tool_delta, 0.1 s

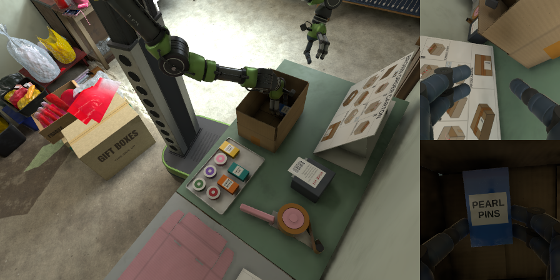R 171 948 740, 21 96 -16, -59 0 -81, 41, tips 0 -29 145, 12 29 147, -12 29 146. L 317 801 875, -17 43 -89, -46 76 46, 44, tips 0 31 145, 12 -29 146, -12 -30 146. Base. Camera 1007, -14 84 53, 99 16 0

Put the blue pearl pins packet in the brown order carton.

R492500529500499501485t500508498i500493498m500493499 L500500500500500500501t500500500i500500500m500500500 B500500500
